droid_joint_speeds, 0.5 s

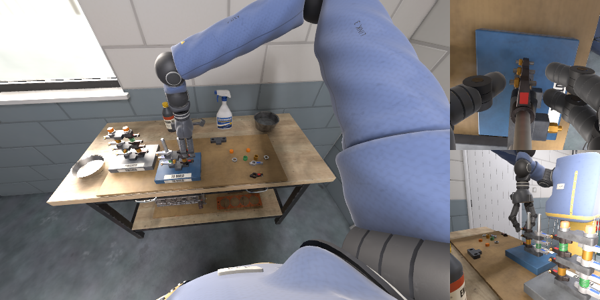R joints 116 19 -115 114 -65 16 11, 658 6 152, 0 1 -100, -99 13 0, 39, tips 0 -31 176, 15 30 178, -15 31 178. Torso joints 698. Base. Head -15 45. Camera 135 -26 655, 67 -18 -72, -26 -97 0

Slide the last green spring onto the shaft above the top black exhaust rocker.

[0.00, 0.01, 0.01, 0.02, 0.00, -0.01, 0.07, 0.74, 0.000, 0.000, 0.000, 0.000, 0.000, 0.000, 0.000, 0.000, 0.000, 0.000, 0.000, 0.000, 0.000, 0.00, 0.00]
